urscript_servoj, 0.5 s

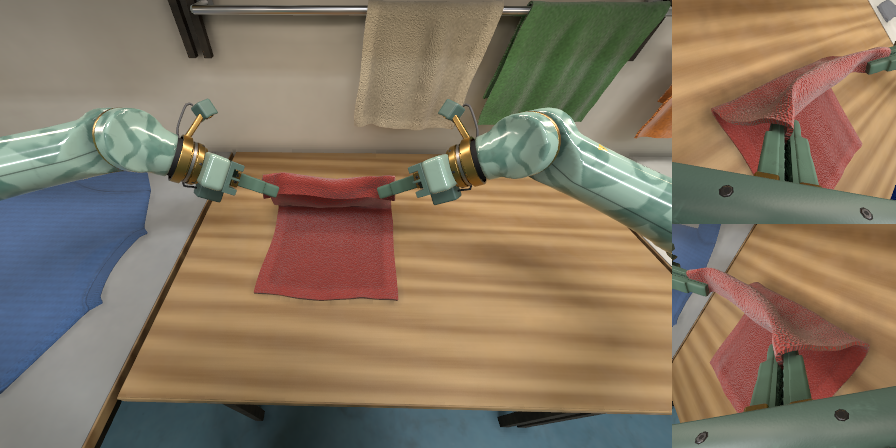R joints 86 48 -65 108 -106 60 -4, 596 -90 116, 29 72 -63, 70 -61 -37, 3. L joints 108 54 -94 105 -80 45 -14, 603 120 113, 27 -73 -63, -71 -59 38, 3. Torso joints 148. Base. Head 0 48. Camera 238 0 426, 67 0 -74, 0 -100 0
servoj([1.4976, 0.8426, -1.1380, 1.8842, -1.8460, 1.0485, -0.0617]) # right
rq_move(248) # right
servoj([1.8794, 0.9365, -1.6402, 1.8241, -1.3931, 0.7804, -0.2362]) # left
rq_move(249) # left
set_torso([0.148])
set_base([0.000, 0.000, 0.0000])
set_head([0.0002, 0.8382])

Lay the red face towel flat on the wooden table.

servoj([1.4544, 0.8905, -1.1503, 1.9890, -1.8218, 1.1077, 0.0734]) # right
rq_move(255) # right
servoj([1.8663, 0.9722, -1.6677, 1.9025, -1.3695, 0.8639, -0.1549]) # left
rq_move(255) # left
